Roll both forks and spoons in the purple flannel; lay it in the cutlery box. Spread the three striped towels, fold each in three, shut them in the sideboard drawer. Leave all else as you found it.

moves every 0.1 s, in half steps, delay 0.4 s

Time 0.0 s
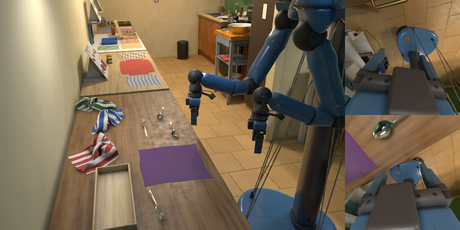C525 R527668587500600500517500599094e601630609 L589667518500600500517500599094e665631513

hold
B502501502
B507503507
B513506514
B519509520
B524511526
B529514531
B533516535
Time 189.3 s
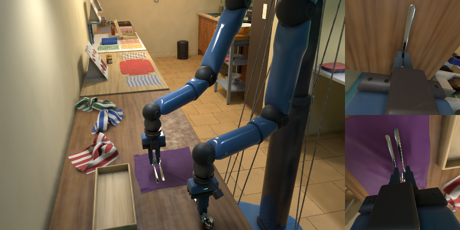C525 R478678508500600500402500480018e536600559 L522685441500600500597500525006e590614483

R486488539500532500500 L490472513500502500500
R486488539500534500500 L481480526
R485488536500534500500 L470486537
R485492536500532500500 L462488551500502500500
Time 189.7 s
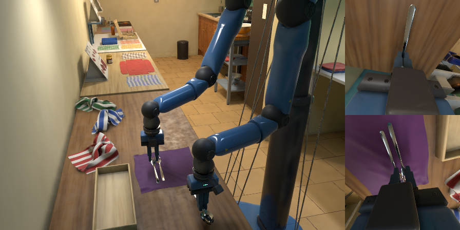C525 R476676512500600500400500492018e537601562 L522680442500600500597500525006e590614483

R484494535502532501500 L455490564
R483494532502534501500 L450492570
R484494531500534500500 L446492575502502501500
R486498529500534500500 L445492576
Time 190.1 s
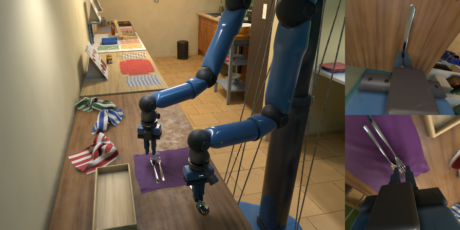C525 R473674520500600500402500518018e538603566 L518675448500600500597500524006e590614484

R486500529500532500500 L448494576
R484500528500532500500 L452496574500502500500
R484500528500534500500 L456498572
R485500526500534500500 L455500574502502501500
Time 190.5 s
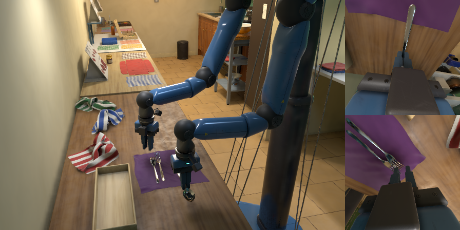C525 R470672528500600500410500543018e537604570 L507674463500600499597500523006e584614483

R485500524500534500500 L454502578
R485500524500532500500 L455504579
R485500524500532500500 L458506579500502500500
R483502522500534500500 L463508570
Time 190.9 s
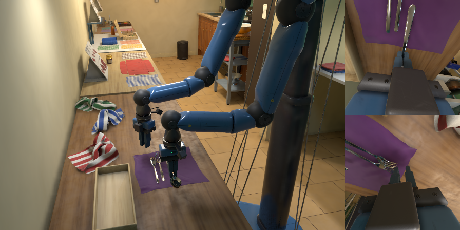C525 R466673535500600500426500567018e536604572 L495673482500600499598500521006e574612486

R482504521500534500500 L471510558
R483504520500532500500 L483512540502502501500
R485504516500532500500 L492514521
R486504515500530500500 L497518510
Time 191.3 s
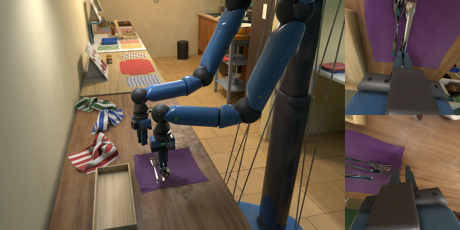C525 R463673539500600500443500582018e534604573 L486674497500600499598500520006e566610489

R488504513500526500500 L500518507
R491502508500518500500 L499514504
R495502504500510500500 L499508502
R498502503
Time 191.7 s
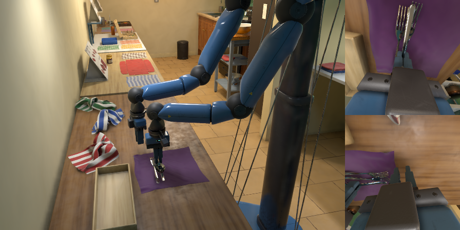C525 R459674544500600500466500594018e532603574 L482677507500600500598500519006e560607493

hold
L503500500
hold
hold
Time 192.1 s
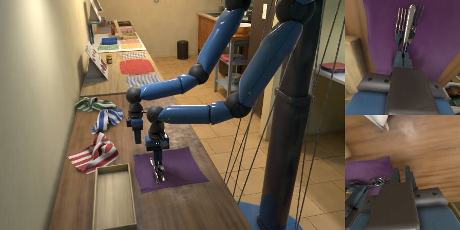C525 R457675546500600500480500598018e530602575 L482681508500600500598500519006e559607493

hold
L500502500
L500504500
L500506500
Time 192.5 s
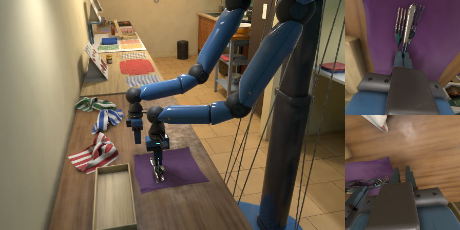C525 R457675546500600500480500598018e530602575 L482681508500600500598500519006e559607493

L500508500
L498506499
L501506498
hold
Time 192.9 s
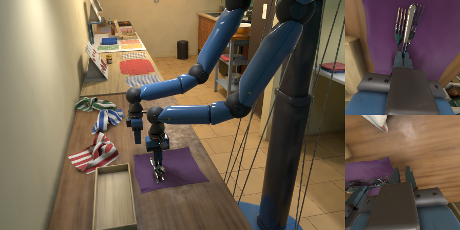C525 R457675546500600500480500598018e530602575 L482681508500600500598500519006e559607493

hold
hold
hold
hold
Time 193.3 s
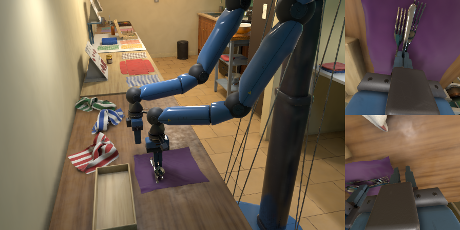C525 R457675546500600500480500598018e530602575 L482682508499600501598500519006e559607493

L500502500498498499520
hold
L501502498498500499500
hold
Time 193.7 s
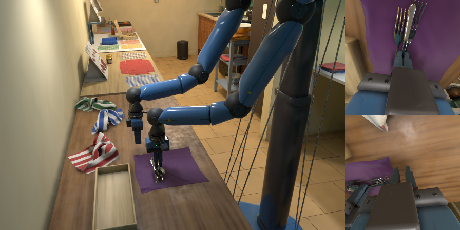C525 R457675546500600500480500598018e530602575 L482683508499600501598501519006e559607493

hold
hold
hold
hold
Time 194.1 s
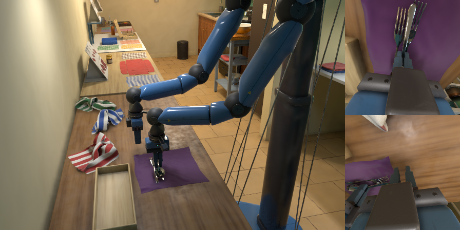C525 R457675546500600500480500598018e530602575 L482683508500600501598500520022e558607493

L500500500
R500500500500500500524
L500494500
R500498497 L500484500
R501498496 L501472498
R501500496 L501466498
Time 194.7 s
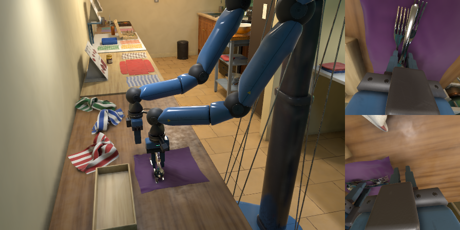C525 R457675546500600500480500598018e530602575 L482683508500600500598500520026e558607493

R499500494 L502470497500494500500
R500498493 L499478494500486500500
R500498493 L496486489500476500500
R499500492 L493492482500468500500
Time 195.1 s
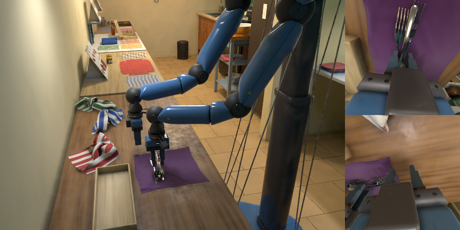C525 R457675546500600500480500598042e529601574 L482679508500600500598500520026e560607493

R498500489 L492494477500466500500
R498498489 L489494474500466500500
R500498490 L486496469500464500500
R500500490 L485498466500464500500
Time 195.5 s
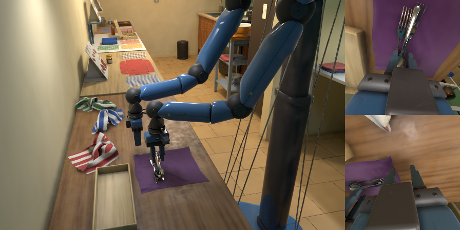C525 R457675544500600500480500598042e529601574 L481675506500600500595500530026e560607492

R500502490 L485498464500466500500
R498500489 L482496464500466500500
R498500486 L481496466500464500500
R498502486 L483498470500464500500
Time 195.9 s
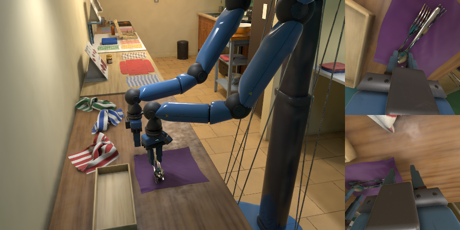C525 R456675542500600500480500598042e528600573 L479673500500600500584500555026e558607491

R500502487 L483500472500466500500
R500500487 L485498476500466500500
R501502486 L487500480498464499500
R499502484 L486502482498464499500
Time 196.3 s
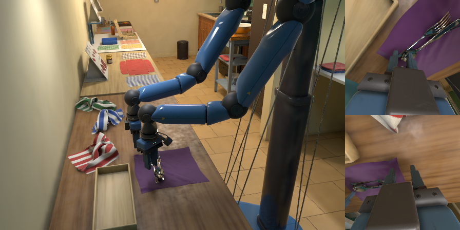C525 R456675539500600500480500598042e527599571 L475673492500600500566500575026e554605488

R498502483 L486504485500466500500
R499502482 L486504485499466502500
R500504483 L486506485499464502500
R499504482 L488508486500464500500
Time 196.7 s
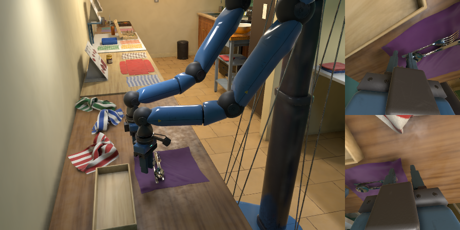C525 R456676536500600500480500598042e525597569 L471673487500600500539500592026e549602486

R499504482 L487510488500466500500
R499504482 L487510490500466500500
R499502482 L489510492500468500500
R499502484 L490508493500474500500
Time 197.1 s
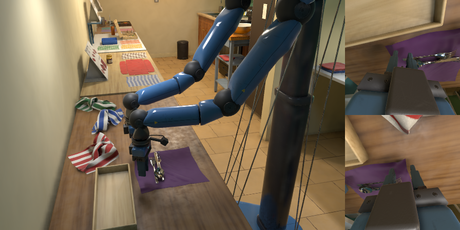C525 R455677532500600500480500598042e524596567 L468674484500600500516500599026e547601485

R500502490 L494506495500482500500
R499500494 L495504496500488503500
R500500497
L502500501500500500500
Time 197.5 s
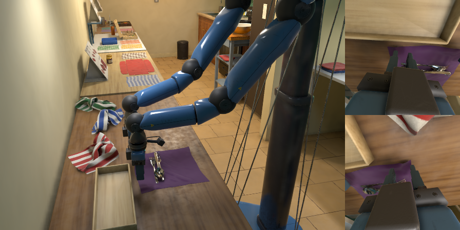C525 R455678528500600500480500598042e521592563 L465677481501600500488500599026e542597484

hold
hold
R500502500 L501502498500500500518
R500504500 L501504498
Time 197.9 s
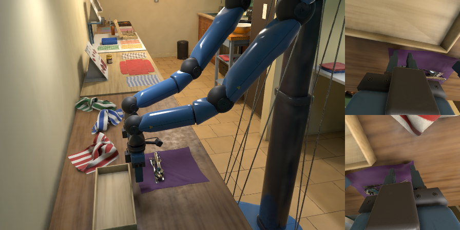C525 R455678526500600500480500598042e520592563 L464678480500600500480500598026e541597484

R499508502 L501508498
R499510502 L500512497
R499514502 L501514496
R497514500 L501514496
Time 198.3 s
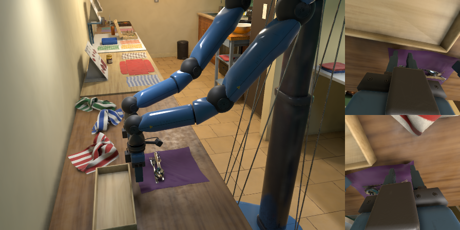C525 R455678527500600500480500598042e520591563 L464678480500600500481500598026e541597484

R497514500 L501514496
R497516500 L501514496
R497516500 L501516496
R499514502e474464485 L501516496
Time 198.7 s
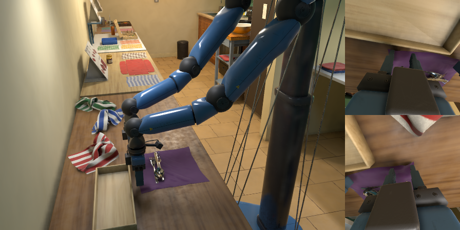C525 R454681527500600500480500598042e518590562 L464681480500600500480500598044e540596483

R502510501e478470489 L500514497
R502504501e488482493 L500512497
R500502500
R500500500
